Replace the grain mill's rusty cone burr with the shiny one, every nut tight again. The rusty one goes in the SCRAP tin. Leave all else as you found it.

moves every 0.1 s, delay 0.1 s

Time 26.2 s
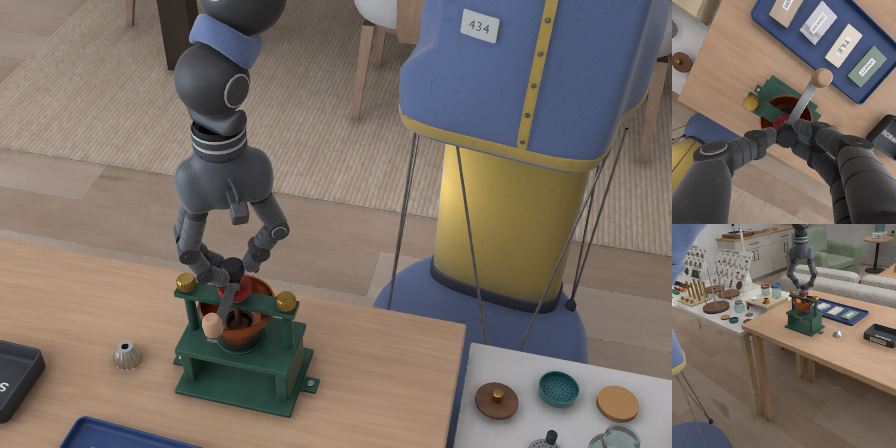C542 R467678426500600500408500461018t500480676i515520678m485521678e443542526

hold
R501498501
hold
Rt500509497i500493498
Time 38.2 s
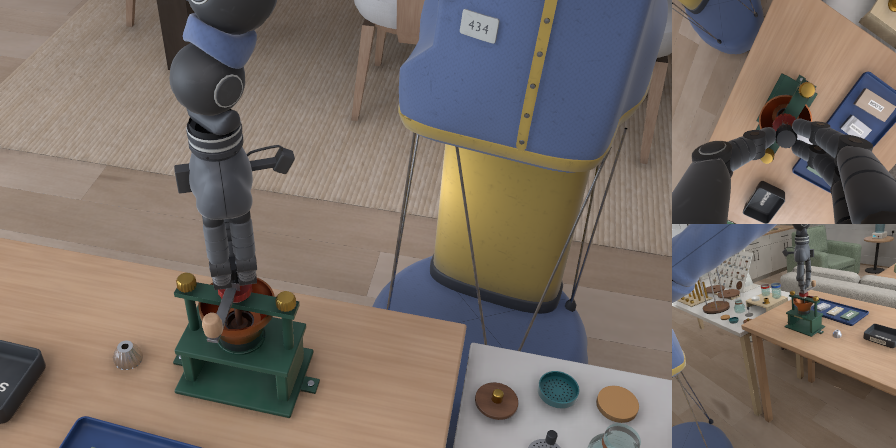C542 R466678427500600500538500407019t500479676i515520678m485521678e417572523

R500498500500452500500t500512496i500491497m500492497e504492502
R501498499499452500500
R501498499499452500500m500491497e505492501
R501498499500452500500
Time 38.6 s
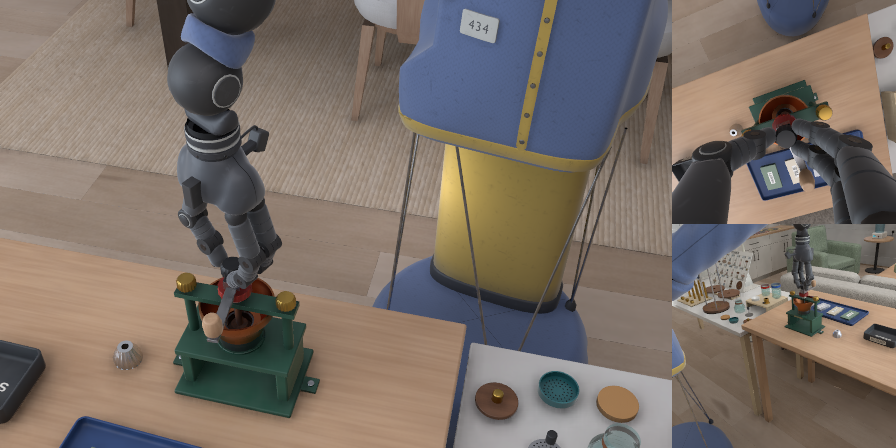C542 R465678427500600500585500448019t500479677i515519678m485521677e419569523

R501498499500452500500e507491499
R502498499500452500500
R502498499499452500500
R502498499499452500500e507491500
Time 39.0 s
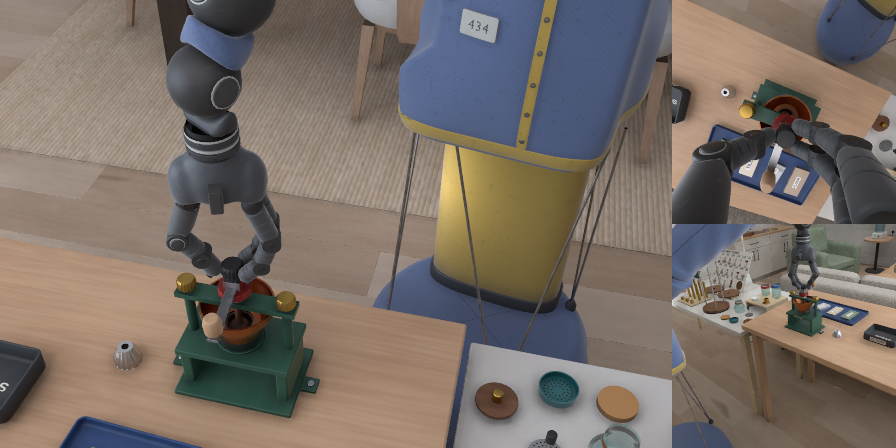C542 R465677426500600500597500526019t500479677i515519678m485521677e422564524

R502498499500452500500
R503498499500452500500
R503498499500451500500e508490501
R503498500499450500500
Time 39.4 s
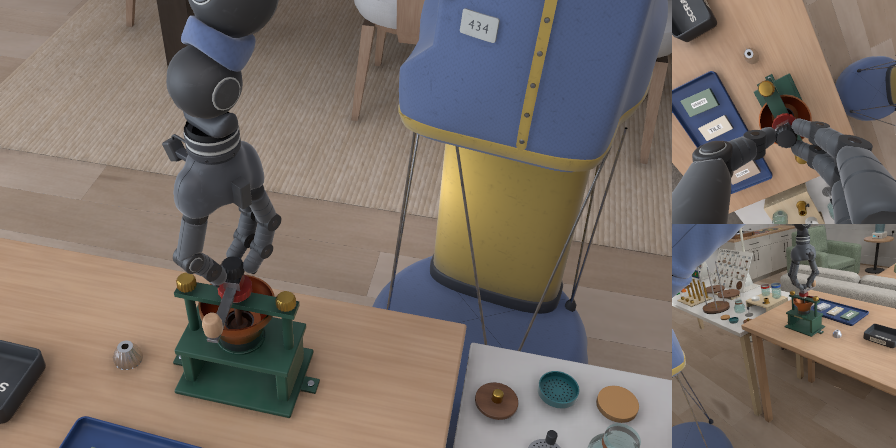C542 R465677426500600500555500584019t500479677i515520678m485521678e427559524

R504498500499450500500e509489500
R503498500500450500500e510489500
R503498501500450500500
R504498501500450500500e509490500
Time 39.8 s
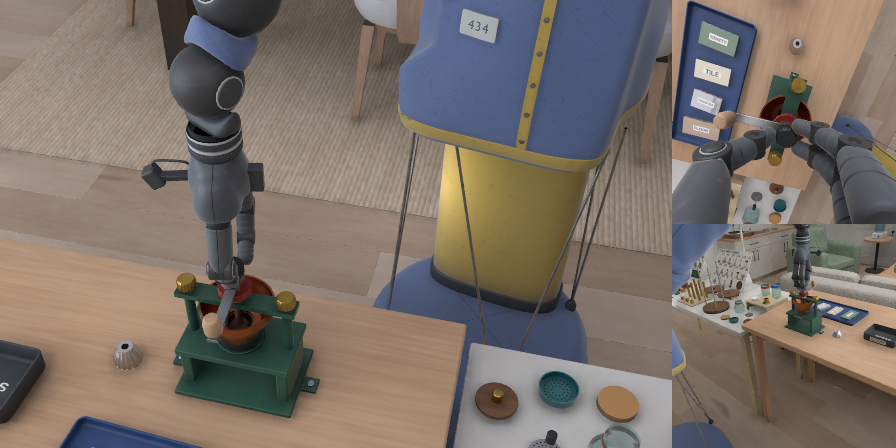C542 R466677425500600500483500599019t500479677i515520678m485521678e431554524

R503498501500450500500e511488500
R503498502500450500500
R503498502500450500500e511489501
R502498502500450499500
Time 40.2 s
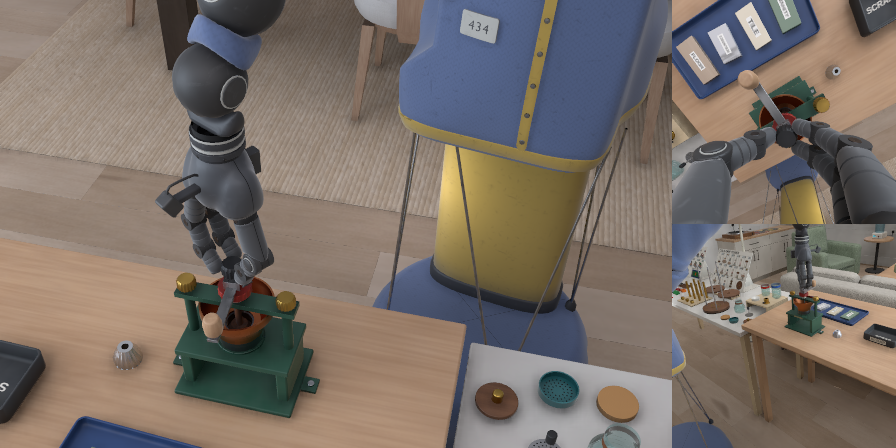C542 R467677426500600500420500560018t500479677i515520678m485521678e437548525

R502498502500450499500e512488501
R501497502500450500500
R502497503500450500500
R502498502500457500500e502498501
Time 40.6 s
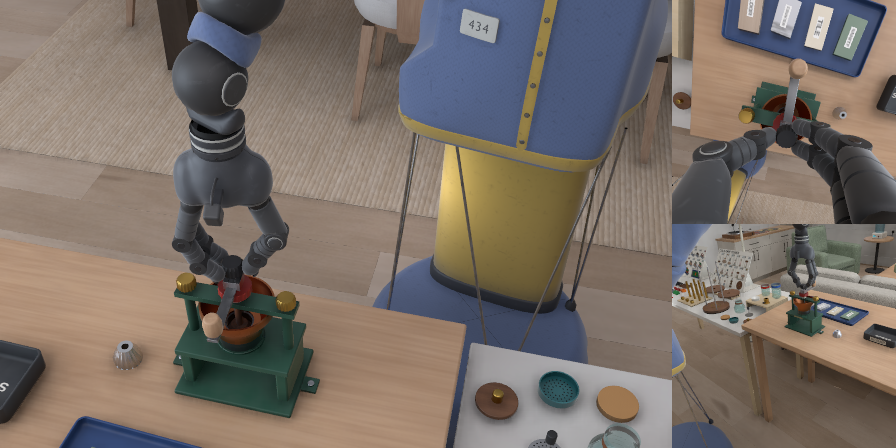C542 R467677426500600500400500498018t500479677i515520678m485521678e441543525

R501498501499466500500e489510500
R501498501500479500500e483515499
R500498501500492500500
Re492508498
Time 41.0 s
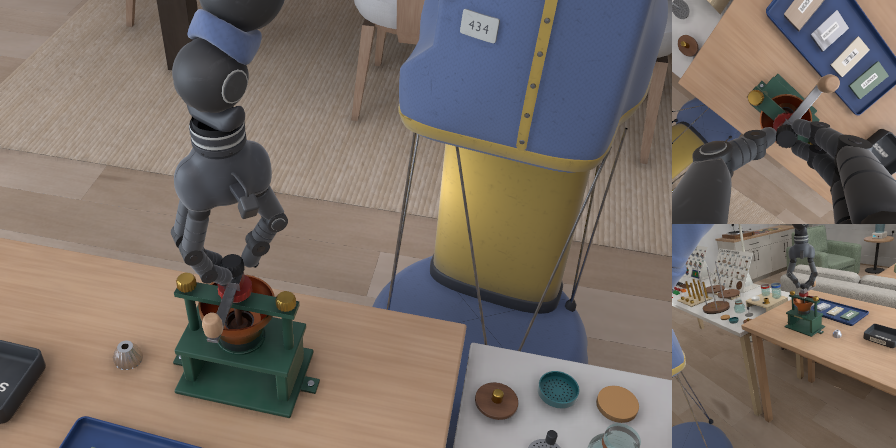C542 R467677427500600500410500457018t500479677i515520678m485521678e439544526

hold
hold
R501489501e494505501
R502481501500501500500e489509503
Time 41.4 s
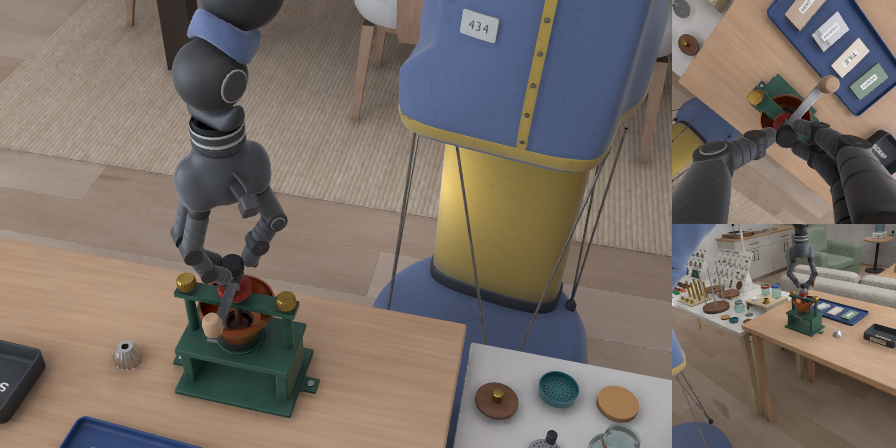C542 R467676427500600500410500457018t500479677i515520678m485521678e438546526

R504483502500506500500e485514502
R506491503500513500500e484518498
R508498503501527500500e485517496
R511502505501538500500e491512495
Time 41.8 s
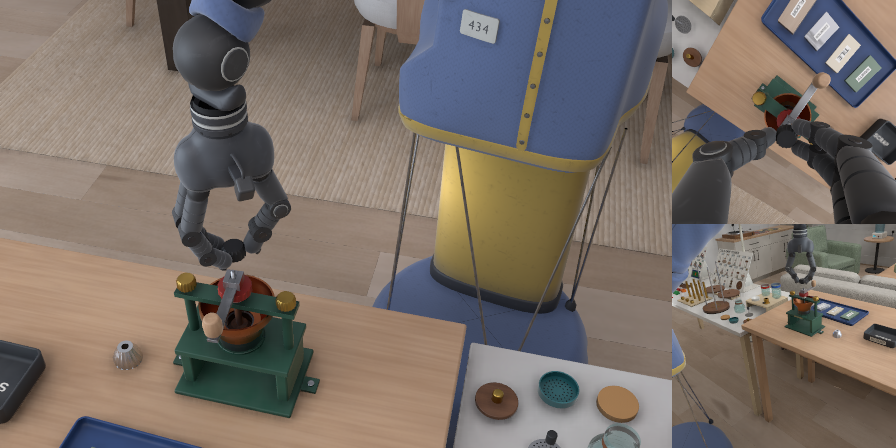C542 R468671427500600499404500471018t500479677i515520678m485521678e432551528

R513504506500542500500e496506496
R513505506500541500500e495507497
R512505506500541500500
R512506506500542500500
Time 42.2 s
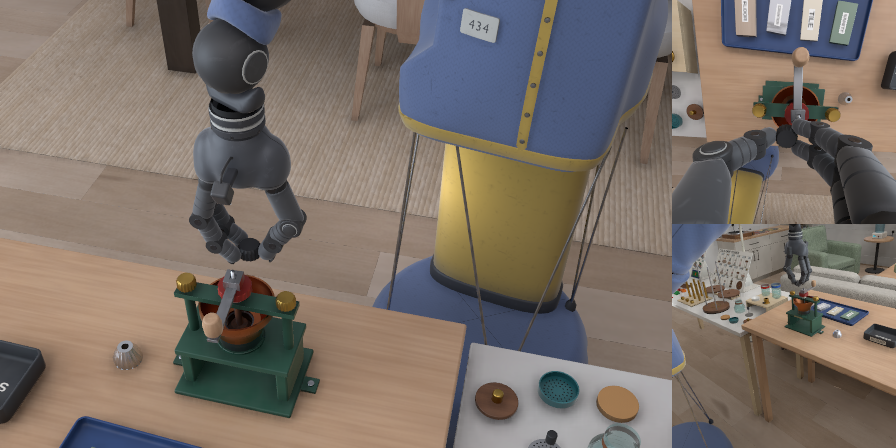C542 R473673430500600500405500532018t500479677i515520678m485521678e429554527

R512506507501544500500
R513506506501545500500e493512494
R514505506500545500500e494511495
R514505507500545500500e494512495
